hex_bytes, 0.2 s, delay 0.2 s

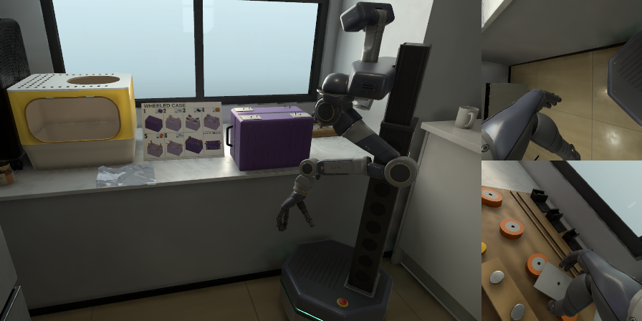R 518 675 2090, 0 100 0, -61 0 79, 68, tips 15 5 124, 24 88 125, 6 88 125, -10 40 66, -21 39 59. L 239 742 1051, 24 86 -45, 79 -44 -43, 96, tips 15 12 123, 21 -106 124, 4 -106 125, -13 -107 122, -28 -104 102. Base. Camera 1392, 1 41 91, 100 -3 0

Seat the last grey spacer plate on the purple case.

8008008008008008004A4800800800800800800800800800800800800800800800800800800800800800000800800800800800800800800800800800800800800800800800800
